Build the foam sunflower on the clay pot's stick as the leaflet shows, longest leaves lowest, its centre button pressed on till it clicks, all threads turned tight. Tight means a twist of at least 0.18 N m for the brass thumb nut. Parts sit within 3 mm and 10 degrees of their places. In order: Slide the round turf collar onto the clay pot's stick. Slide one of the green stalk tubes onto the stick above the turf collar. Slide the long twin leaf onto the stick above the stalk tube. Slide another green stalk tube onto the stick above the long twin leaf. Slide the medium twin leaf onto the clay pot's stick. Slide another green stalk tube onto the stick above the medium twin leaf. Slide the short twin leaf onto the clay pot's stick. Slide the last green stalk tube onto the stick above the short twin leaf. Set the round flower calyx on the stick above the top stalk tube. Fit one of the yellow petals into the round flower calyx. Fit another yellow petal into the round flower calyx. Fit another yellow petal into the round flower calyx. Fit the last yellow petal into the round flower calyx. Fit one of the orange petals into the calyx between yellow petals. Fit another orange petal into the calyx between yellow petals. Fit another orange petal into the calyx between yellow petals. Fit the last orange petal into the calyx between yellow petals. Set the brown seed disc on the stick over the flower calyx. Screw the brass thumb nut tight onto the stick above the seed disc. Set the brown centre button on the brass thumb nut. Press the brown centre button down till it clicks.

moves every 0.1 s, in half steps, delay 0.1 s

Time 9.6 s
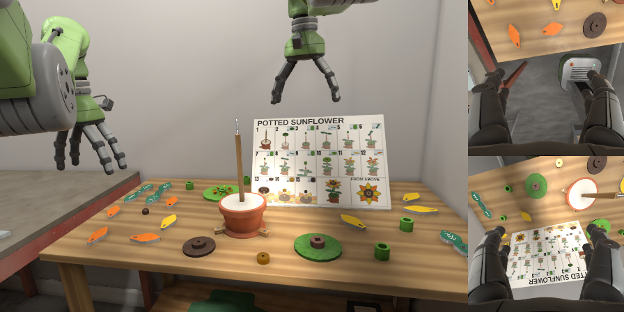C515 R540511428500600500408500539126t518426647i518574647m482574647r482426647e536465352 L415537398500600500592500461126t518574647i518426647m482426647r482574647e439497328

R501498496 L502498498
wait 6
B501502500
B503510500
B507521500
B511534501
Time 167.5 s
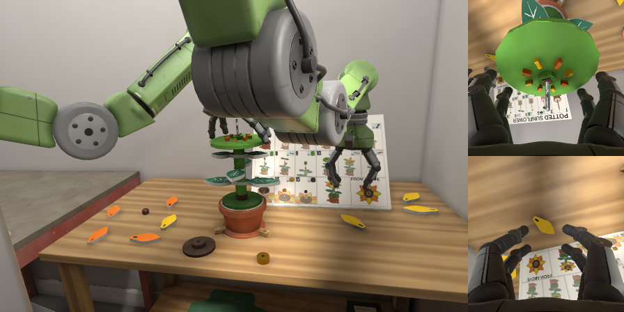C515 R569568422499600499409500541053t518465647i518534647m482535647r482465646e526513359 L499533432523591535418498558126t519587640i518413638m482427646r482570647e430514371

R500542520502440499500 L489460485t500497501i500501501r500510495
R500542518502442499500 L484440476i500503503r500505497
R500540518502442499500 L479424470i500504503
R501538517502444499500 L472418469
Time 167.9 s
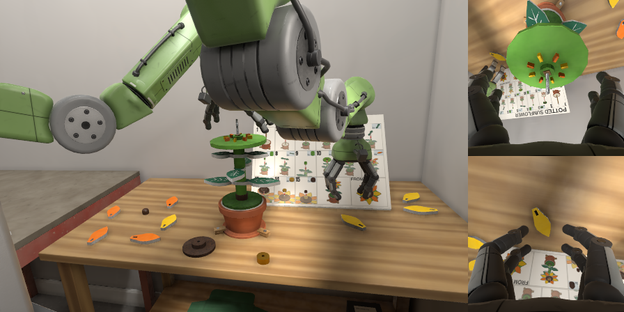C515 R569577427499600499400499499054t518465647i518534647m482535647r482465646e527512362 L497524429523591535418498558126t519586640i518412638m482416641r482584641e430512370

R501534517502450499500 L463424473
R499528512502460499500 L440458495e475482494
R499518507502472499500e503502505 L416498518m500499499e458512496
Re502496504 L399528535e449528495
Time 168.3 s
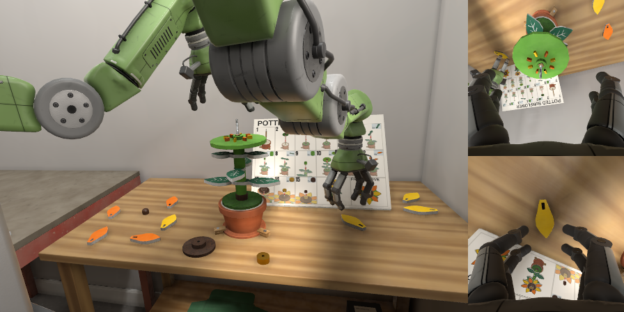C515 R570584430499600499406499467054t518465647i518534647m482535647r482465646e528510366 L488513425523591535418498558126t519585640i518414640m482416640r482584640e427505369

R498498501501496497500e502490504 L396538538498500501500e450534493
Re501494502 L397546540495500504500
L401552538494498505500
L405556538490498507500
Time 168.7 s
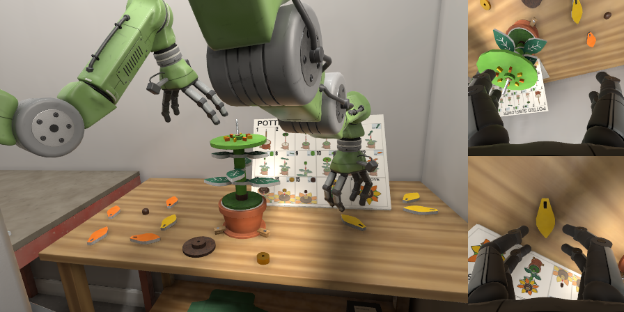C515 R570584430500600500407500463054t518465647i518534647m482535647r482465646e528510366 L467521434522592533419499558126t519585640i518415640m482415640r482584640e417512367

L410560538487500510500
L413564537482500513500e485500511
Re502500504 L417568535481500516500e491496518
L419572534479500517500
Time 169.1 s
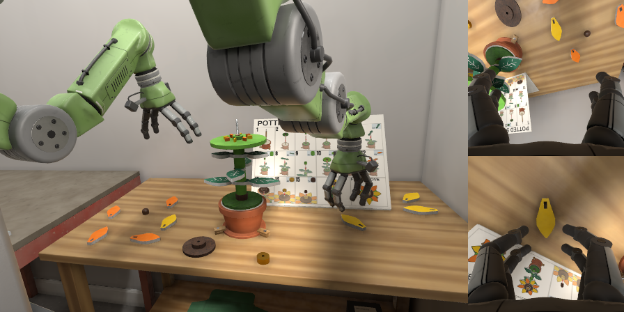C515 R570584430500600500407500463054t518465647i518534647m482535647r482465646e528510366 L449534441516596523419500558126t519585640i518415640m482415640r482584640e411514367

R499500498 L421574533477500517500e498496534
L426566531477500517500e499494540
L431562528481500516500e499500540
L448548520485498511500e499504536
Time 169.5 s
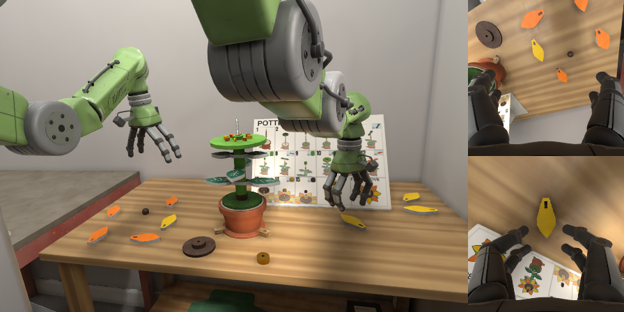C515 R570585430501600500407500463054t518465647i518534647m482535647r482465646e528509366 L433549448505600506419501559126t519585640i518415640m482415640r482584640e410513373

L463532515491498509500e500504529
L481516507495500504500e501502517
Le501502506
L499498498501500502500
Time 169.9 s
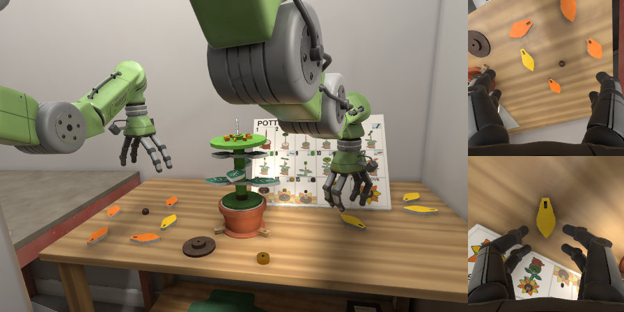C515 R570585430501600500407500464054t518465647i518534647m482535647r482465646e528510366 L427555451501600499419501558126t519585640i518415640m482415640r482584640e410514378

hold
L499498498
R499500498
R497512499
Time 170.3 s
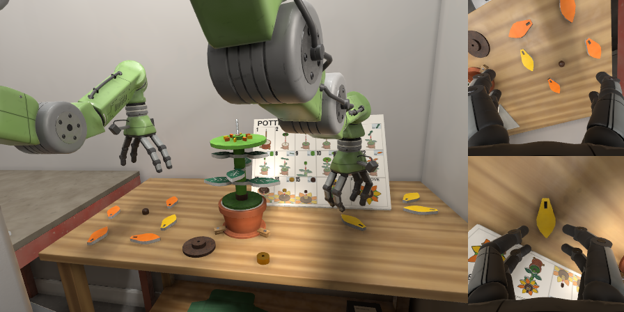C515 R570585430501600500407500464054t518465647i518534647m482535647r482465646e528510366 L427555450500600500419500558126t519585640i518415640m482415640r482584640e410514378

R497524499
R496534497501500502500
R498538496
R499536498
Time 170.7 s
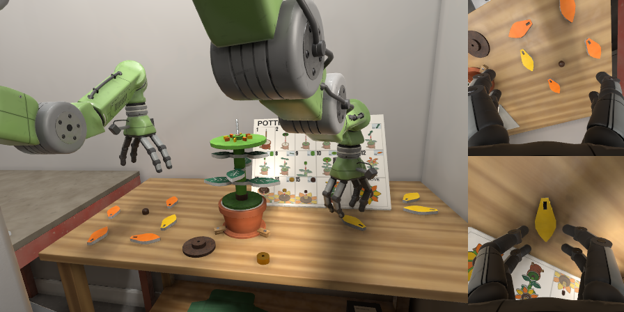C515 R570590430500600500407500463054t518465647i518534647m482535647r482465646e529510367 L427555450500600500419500558126t519585640i518415640m482415640r482584640e410514378

R499530498
R499516498
hold
hold
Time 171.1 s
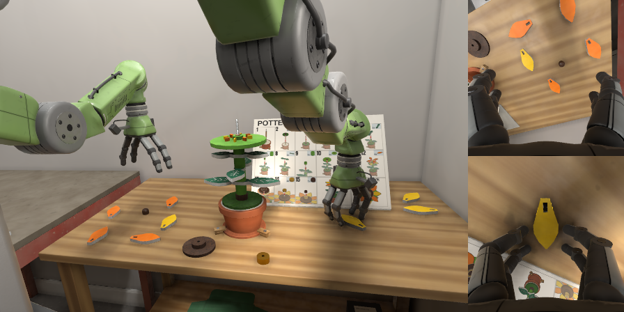C515 R570595430500600500407500463054t518465647i518535647m482535647r482465646e530510368 L427555450500600500419500558126t519585640i518415640m482415640r482584640e410514378

hold
Rt500503500i500497500m500497500r500502500
Rt500509500i500492500m500492500r500508500
Rt500512500i500488500m500488500r500512500
Rt500505500i500489500m500489500r500511500
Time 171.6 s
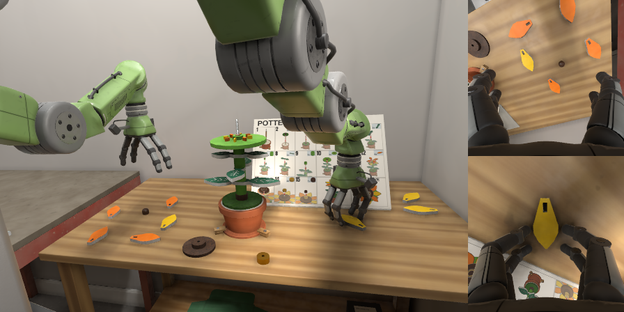C515 R570595430500600500407500463045t518471647i518531647m482531647r482469646e530510368 L427555450500600500419500558126t519585640i518415640m482415640r482584640e410514378

Rt500505500i500495500m500495500r500505500
Rt500502500i500498500
Rt500507498i500493498m500495498r500504499
Rt500509497i500488496m500491497r500508497
R498498496i500488497
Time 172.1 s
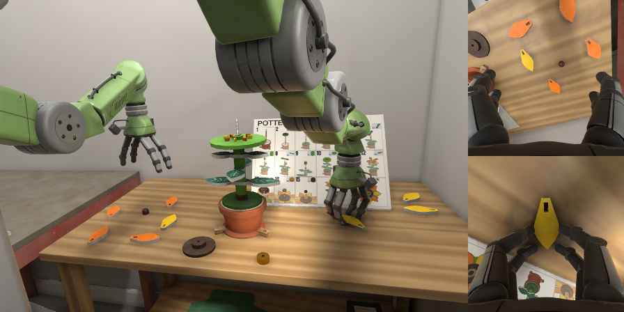C515 R570595430500600500407499464036t518476647i518528647m482521646r482478646e530510368 L427555450500600500419500558126t519585640i518415640m482415640r482584640e410514378

R498480496i500487497m500494499r500506499
R497458499r500503500
R486432504502504499500m500499500
R472418507500506500500t500508498
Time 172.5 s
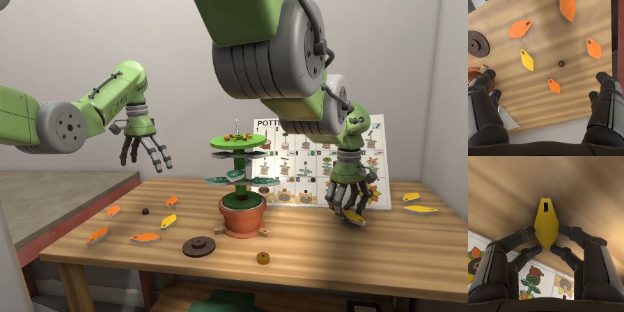C515 R570590431500600500407500464035t518476646i518527646m482514644r482485644e529511367 L427555451500600500419500558126t519585640i518415640m482415640r482584640e410514378

R451410514500512500500
R435410522498516501500
R428412525498518501500
R429412527498518501500
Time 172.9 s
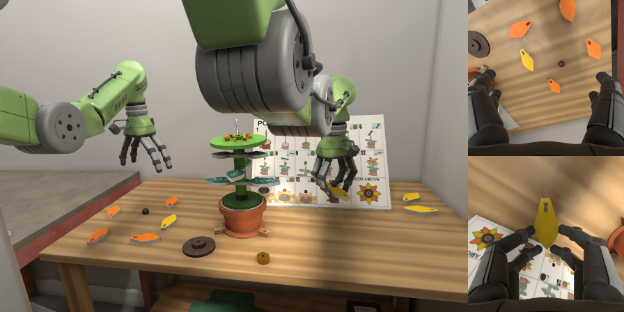C515 R559572434500600501404501472035t518476647i518526646m482514644r482485644e523511365 L427555450500600500419500558126t519585640i518415640m482415640r482584640e410514378

R427410528498518501500
R426410526498518501500
R426410526499518503500
R426410526499518503500
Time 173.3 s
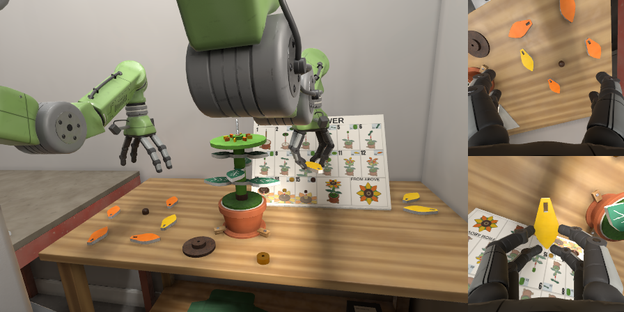C515 R545554440501600501401501485035t518476647i518526646m482514644r482485644e517506368 L427555451500600500419500558126t519585640i518415640m482415640r482584640e410514378

R426410526498518501500
R428412525498518501500
R428412525498518501500
R426412526499520503500
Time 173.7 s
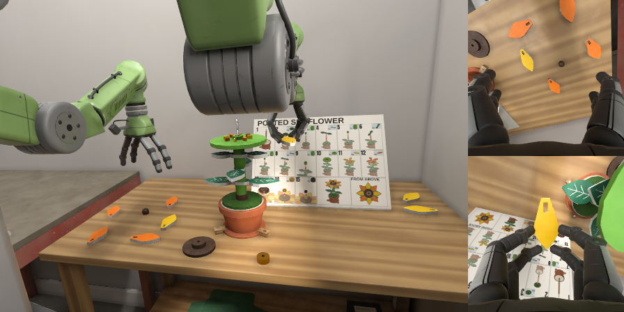C515 R530536445500600500400500498035t518476647i518526646m482514644r482485644e511497373 L427555450500600500419500558126t519585640i518415640m482415640r482584640e410514378

R420420527501520502500
R416436529500522500500
R413468530500522500500
R416500529499520503500
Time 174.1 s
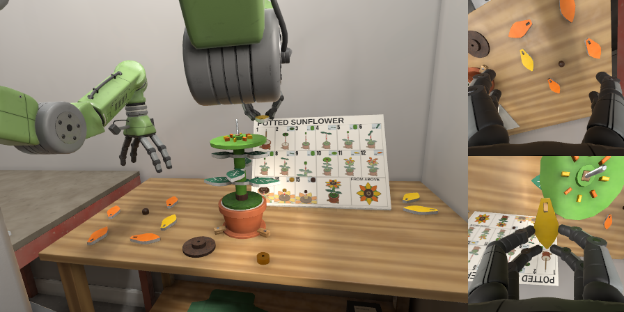C515 R513522452500600500401500513035t518476647i518526646m482514644r482485644e505486378 L427555450500600500419500558126t519585640i518415640m482415640r482584640e410514378

R442522518501514502500
R473526508
R493520499
R498506496501502502500
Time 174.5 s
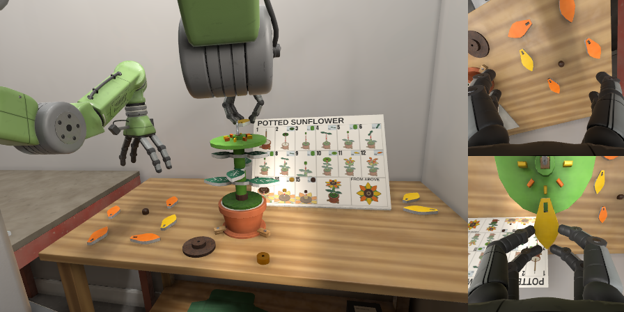C515 R503526456500600500402500521035t518476647i518526646m482514644r482485644e499488382 L426555451500600500419500558126t519585640i518415640m482415640r482584640e410514378

hold
hold
hold
hold
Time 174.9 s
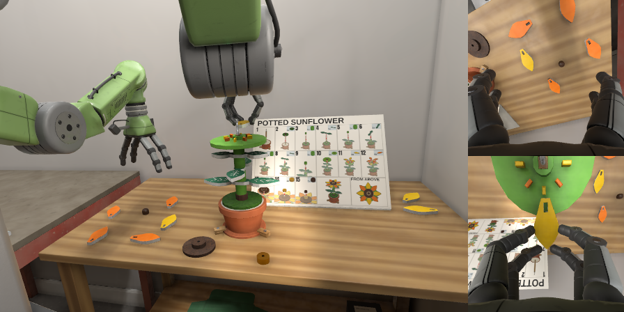C515 R503526456499600500403499522035t518476647i518526646m482514644r482485644e499489382 L426555450500600500419500558126t519585640i518415640m482415640r482584640e410514378

R505500496
hold
R504498494
hold
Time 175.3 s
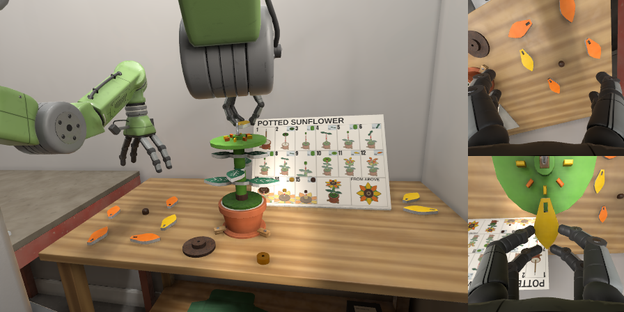C515 R503527455499600500403499522035t518476647i518526646m482514644r482485644e499489382 L426555451500600500419500558126t519585640i518415640m482415640r482584640e410514378

hold
Re499460494
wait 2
R498502481
R494506469498502501500e498502477 Le502502504
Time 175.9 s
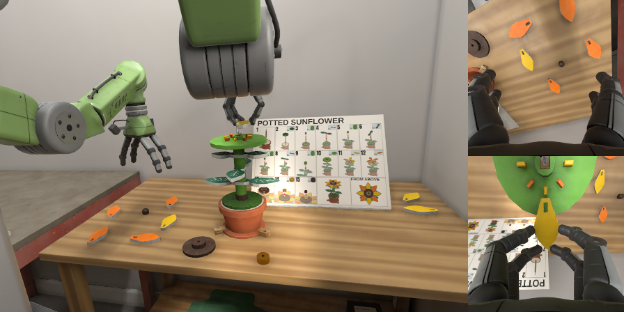C515 R503526455499600500403499522035t518476647i518526646m482514644r482485644e499489382 L426555451500600500419500558126t519585640i518415640m482415640r482584640e410514378

R494510469e498502477 Le502504504
R498510481e499500489 Le502504504
R499512489e501506497
R500508496
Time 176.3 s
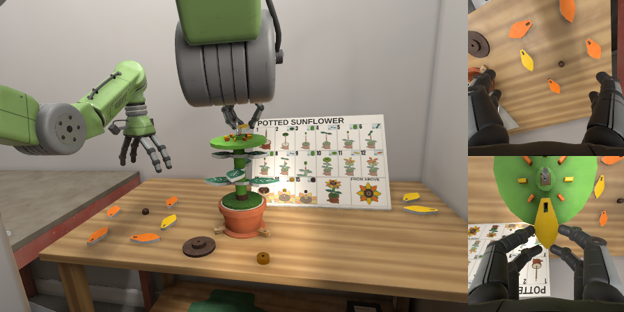C515 R502529450499600499403499523035t518476647i518526646m482514644r482485644e499490378 L426555450500600500419500558126t519585640i518415640m482415640r482584640e410514378

R501506497
R501506497
R498504496
R497504495
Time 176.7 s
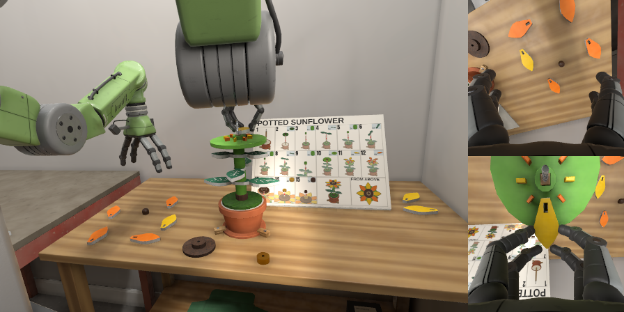C515 R502530450499600499403499523035t518476647i518526646m482514644r482485644e499491377 L426555451500600500419500558126t519585640i518415640m482415640r482584640e410514378

R499504494500498500500
R500506496
hold
hold
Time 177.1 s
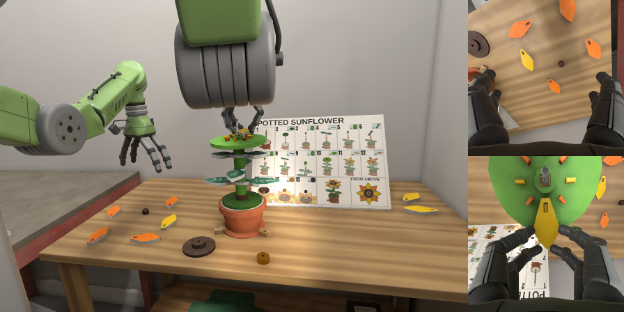C515 R502532450499600499403499522035t518476647i518526646m482514644r482485644e499492377 L426555450500600500419500558126t519585640i518415640m482415640r482584640e410514378

hold
hold
Lt500499501i500501501m500501501
Lt500497502i500504502m500503502r500497501
Lt500493504i500507504m500507504r500493504
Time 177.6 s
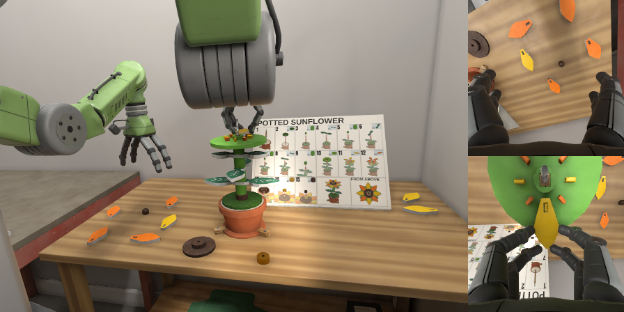C515 R502532450499600499403499522035t518476647i518526646m482514644r482485644e499492377 L426555451500600500419500558126t519585640i518415640m482415640r482584640e410514378

Lt500491506i500509506m500509506r500491506
Lt500492504i500508505m500508505r500492505
hold
Lt500498501
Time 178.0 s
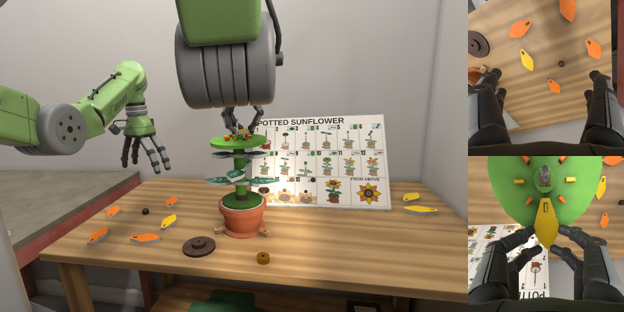C515 R502532450499600499403499522035t518476647i518526646m482514644r482485644e499492377 L426555451500600500419500558126t519576646i518423645m482423645r482577645e410515378

hold
hold
Rt500504499i500494499 L509516496500494500500t500494500i500506500m500506500r500494500
Rt500501500i500499500 L519534493500486500500t500488500i500512500m500512500r500488500
Rt500499500i500501500m500501500r500499500 L529554491500478500500i500512500m500512500r500488500
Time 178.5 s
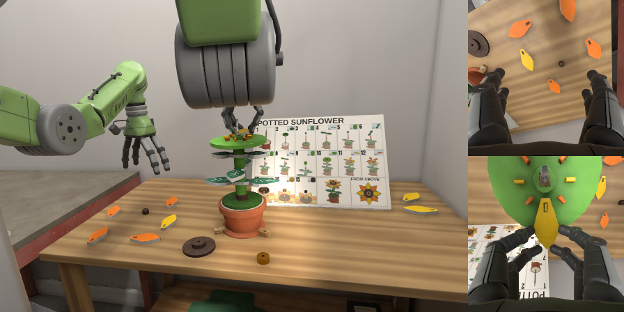C515 R502532450499600499403499522035t518476647i518527647m482514644r482485644e499492377 L427556450500600500418501557126t519573647i518427647m482427647r482572647e410515378

Rt500498500i500501500m500502500r500498500 L535566490502474499500t500491500i500511500m500511500r500489500
Rt500498500i500502500m500503500r500497500 L537572489502472499500t500494500i500512500m500512500r500488500
Rt500497499i500503499m500504500r500496500 L536568487502472499500t500494500i500512500m500512500r500488500
Rt500493500i500507500m500513502r500487502 L534564488500474500500t500495500i500512500m500512500r500488500
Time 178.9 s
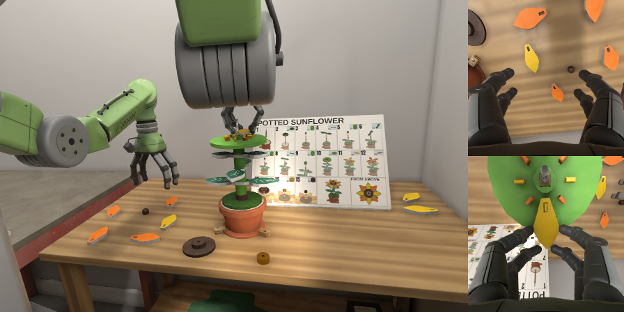C515 R502532450499600499403499522039t518473647i518529647m482516644r482484644e499492377 L434569449500600499409501542100t519559647i518443647m482443647r482557647e411520376

R501496497t500495500i500505500m500514502r500487502 L534562488500476500500t500493500i500512500m500512500r500488500
R501484502i500502500m500512502r500489502 L529554491502480499500t500492500i500512500m500512500r500488500
R504468505i500499500r500494501 L521540492502484499500t500491500i500511500m500511500r500489500
R514452498 L511520495t500491500i500505500m500505500r500495500
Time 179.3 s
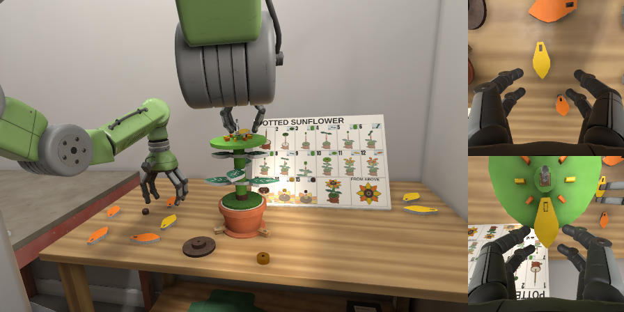C515 R502531450499600499403499522050t518468647i518534647m482529646r482471646e499492377 L440582447500600499403500526077t519551647i518458647m482457647r482542647e413524375

R529448486m500502500r500498500 Lt500491500i500504500m500504500r500496500
R557474471 Lt500491500
R586510457 Lt500500499i500504500m500504500r500496500
R602532449 Lt500496499i500509499m500509499r500491499
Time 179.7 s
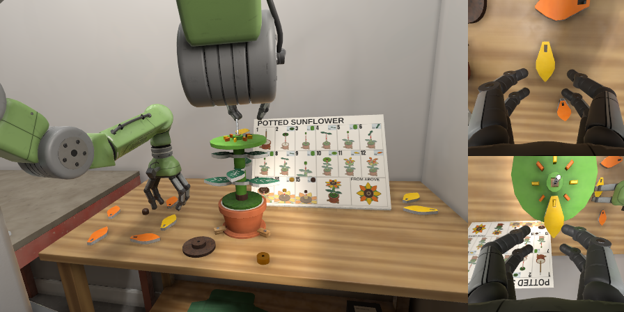C515 R508522449499600500403499522049t518468647i518533647m482532646r482468646e501486376 L442585447500600499403501522060t519540647i518464647m482464647r482536647e413525375

R605532450 Lt500499500i500501500m500501500r500499500
R603534451499500498500 Lt500494500i500504499m500504499r500496499
R600534450 Lt500497500i500496500m500496500r500504500
R598536449
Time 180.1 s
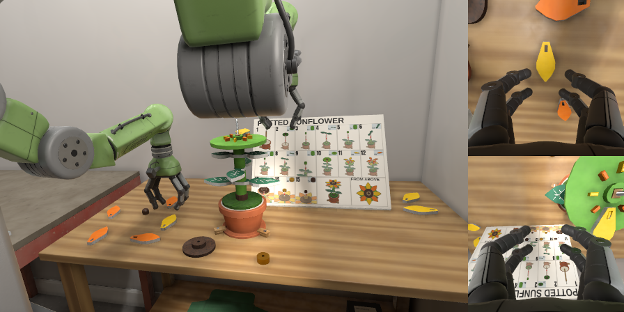C515 R529529439499600500403499522049t518468647i518533647m482532646r482468646e510491369 L442585447500600500403501522052t519537647i518468646m482468646r482531646e413525375

R597538448
R594542447
R593544445
R590550442501500497500
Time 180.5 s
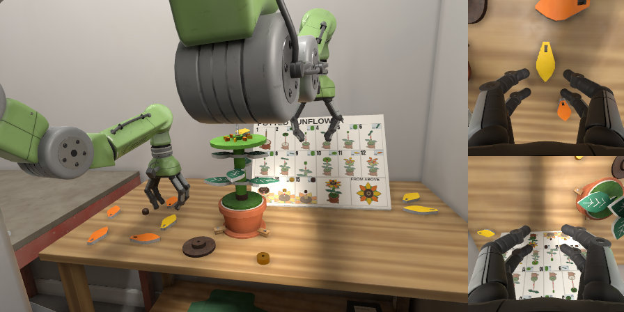C515 R549537429499600499402499522049t518468647i518533647m482532646r482468646e518497362 L442585447501600500403501522053t519535646i518466646m482466646r482534646e413525375

R586552439
R578550441
R570546447
R552538460
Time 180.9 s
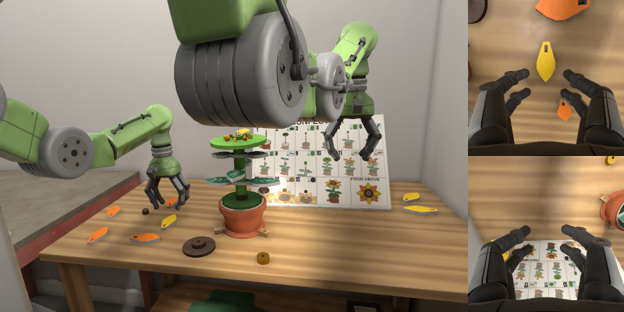C515 R568548417499600500402500522049t518468647i518533647m482532646r482468646e525504356 L442585447500600500403501523053t519535646i518466646m482465646r482534646e413525375

R535528470
R518512483
hold
hold
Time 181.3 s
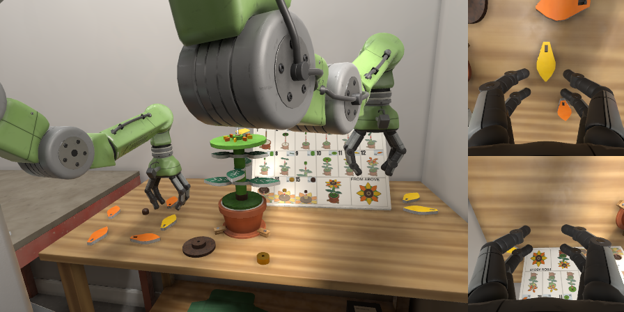C515 R576554411500600500402500522049t518468647i518533647m482532646r482468646e527507353 L442585447500600500403500523053t519535646i518466646m482465646r482534646e413525375

hold
hold
hold
R497500499
R496498500
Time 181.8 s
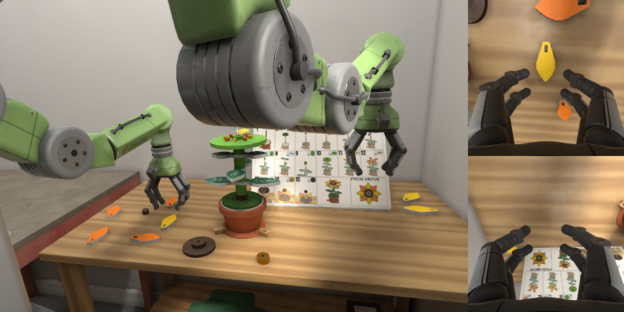C515 R576554411500600500402500522049t518468647i518533647m482532646r482468646e527507353 L442585447500600500403500523053t519535646i518466646m482465646r482534646e413525375

R496498500
hold
hold
hold
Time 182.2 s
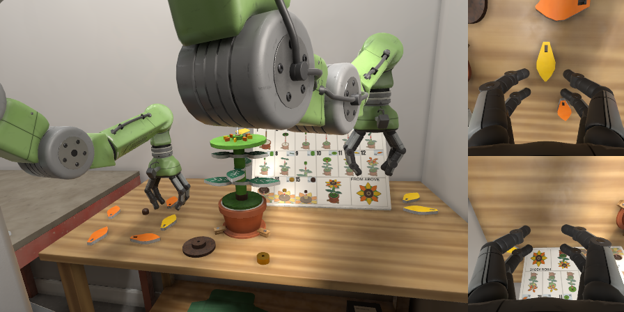C515 R576554411500600500402500522049t518468647i518533647m482532646r482468646e527507353 L442585447500600500403500523053t519535646i518466646m482465646r482534646e413525375

L499512498
L499528498
L499538498
L502540499502498499500
L502536499
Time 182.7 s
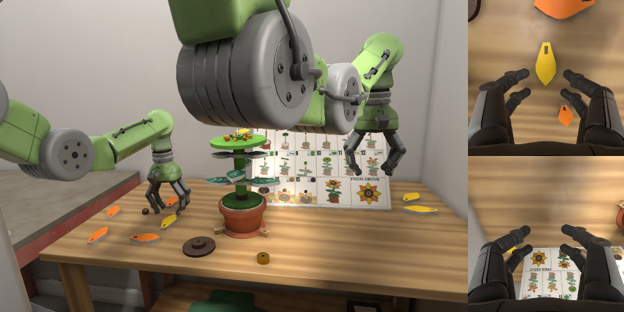C515 R576554411500600500402500522049t518468647i518533647m482532646r482468646e527507353 L442589447500600499403500522053t519535646i518466646m482465646r482534646e413526375

L499530498
L499516498
L499506498
hold
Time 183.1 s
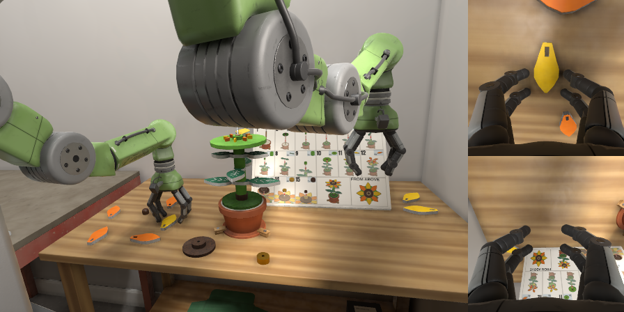C515 R576554411500600500402500522049t518468647i518533647m482532646r482468646e527507353 L442595447500600500402500522053t519535646i518465646m482465646r482534646e413527375

hold
Lt500497500i500502500m500502500r500498500
Lt500492500i500508500m500508500r500492500
Lt500488500i500512500m500512500r500489500
Lt500493500r500489500
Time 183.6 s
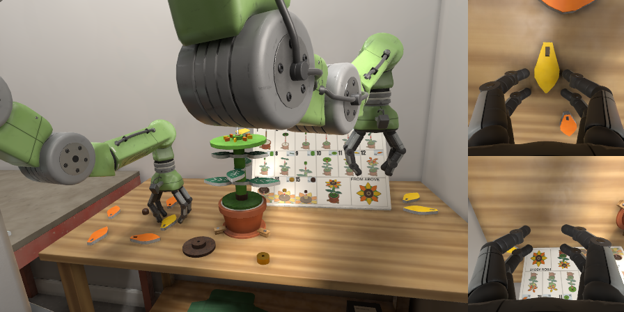C515 R576554411500600500402500522049t518468647i518533647m482532646r482468646e527507353 L442595447501600500402500522048t519532646i518467646m482467646r482534646e413527375

Lt500495500i500504500m500504500r500496500
Lt500501500i500499500m500503500r500496500
Lt500496499i500505499m500504499r500497499
Lt500492498i500511498m500509498r500492498
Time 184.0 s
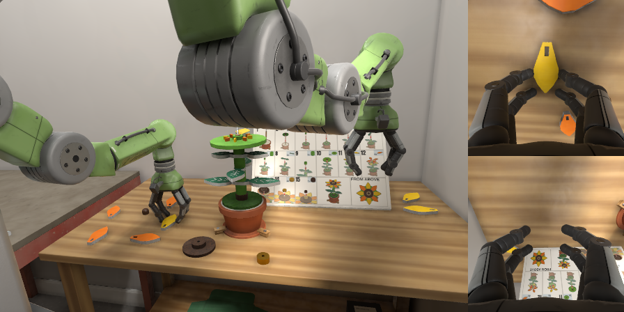C515 R576554411500600500402500522049t518468647i518533647m482532646r482468646e527507353 L442595447500600500402500522037t519526647i518473646m482477646r482524646e413527375

L499498498r500493498
L497480499t500492498i500512497m500506498r500494498
L499456498t500492498
L504430500501504502500r500498500
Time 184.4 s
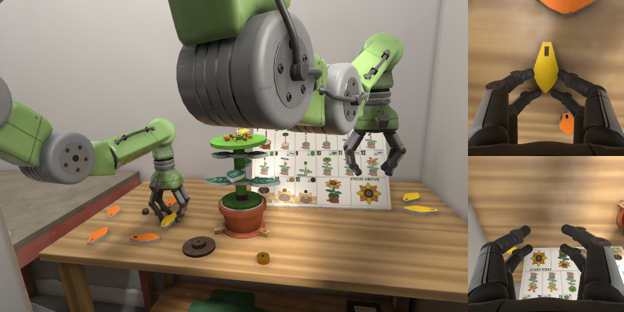C515 R576554411500600500402500522049t518468647i518533647m482532646r482468646e527507353 L442593447501600500402501522035t519525647i518474647m482485644r482516644e413527375

L509414500501508502500
L516406506500510500500
L521406508497514499500
L527404510498516501500
